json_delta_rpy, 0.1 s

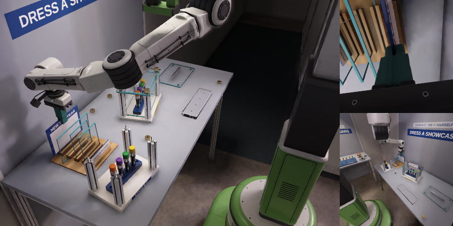R 803 306 160, 1 0 -100, 100 1 1, 3. Base. Camera 37 965 906, 32 -72 -61, -91 -42 1

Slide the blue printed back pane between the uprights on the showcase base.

{"arm": {"position": {"x": -1.4, "y": 0.4, "z": 23.4}, "grip": 0.00}}
